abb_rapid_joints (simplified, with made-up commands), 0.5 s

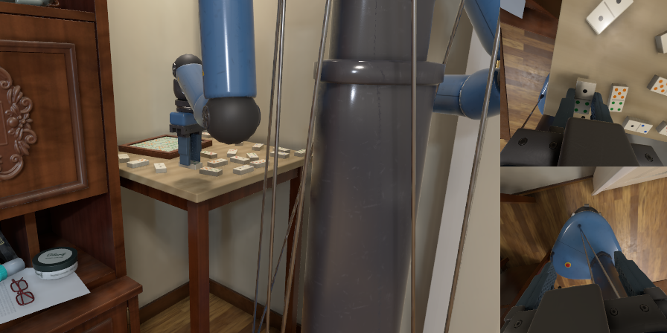R joints -4 -48 136 0 -88 53, 152 -211 799, 0 0 -100, -76 -65 0, 94. L joints 12 -18 128 0 -109 35, 309 267 835, 1 0 -100, 73 -68 0, 28. Torso joints 679. Base. Camera -658 281 1078, 95 -17 -26, -17 -99 2
T_ROB_R: MoveAbsJ [-3.8,-47.6,135.5,0.0,-88.0,53.4], v10, fine, tool0;
T_ROB_R: g_MoveTo 94.0;
T_ROB_L: MoveAbsJ [12.4,-18.3,127.8,-0.1,-109.0,34.6], v10, fine, tool0;
T_ROB_L: g_MoveTo 28.2;
Set_torso [678.9];
Set_base [0.0,0.0,0.0];

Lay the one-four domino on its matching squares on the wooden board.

T_ROB_R: MoveAbsJ [-3.7,-47.7,135.5,0.1,-87.9,53.4], v10, fine, tool0;
T_ROB_L: MoveAbsJ [7.6,0.4,113.9,0.5,-114.1,-7.9], v300, fine, tool0;
T_ROB_L: g_MoveTo 22.4;
